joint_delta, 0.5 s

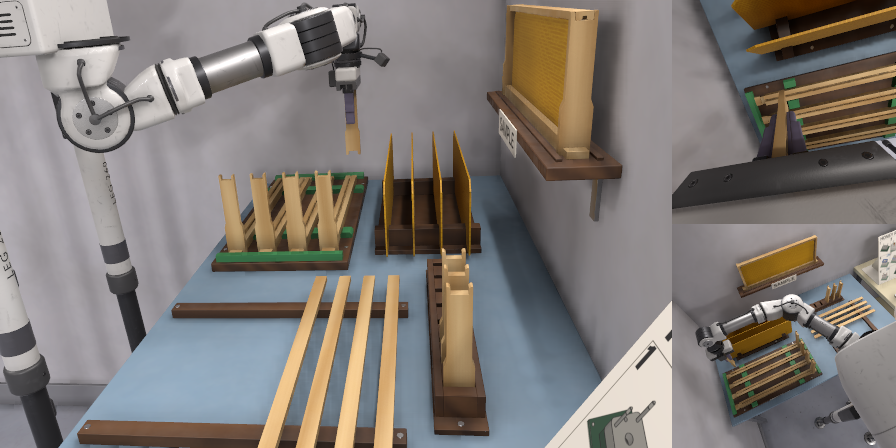R joints -23 102 -93 69 103 -92 93, 570 530 196, 0 -1 -100, -1 -100 1, 9. Torso joints 647. Base. Camera 714 -818 458, -14 92 -36, 99 12 -7

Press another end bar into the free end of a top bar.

R384459469358474522470491 B500500500
